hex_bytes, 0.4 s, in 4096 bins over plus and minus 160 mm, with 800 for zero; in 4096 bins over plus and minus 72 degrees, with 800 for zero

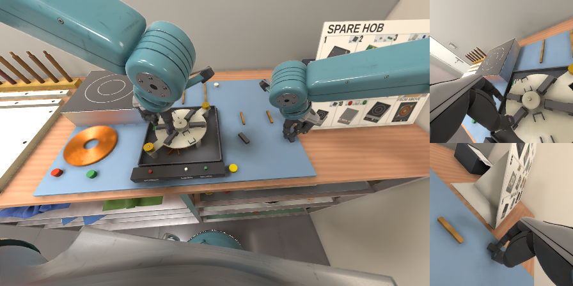R 245 363 287, 0 100 0, 99 0 17, 2, tips 15 34 124, 17 58 126, 6 45 63. L -141 286 255, 0 100 0, 82 0 -57, 24, tips 15 -20 125, 15 -74 125, 6 -44 74. Base. Camera 390, 0 82 57, 100 0 0

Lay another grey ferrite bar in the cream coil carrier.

7FD801808800800800FFF80080080080080080080080080077D63772B7FC8009C1BD9800800800800800800800800800800800800
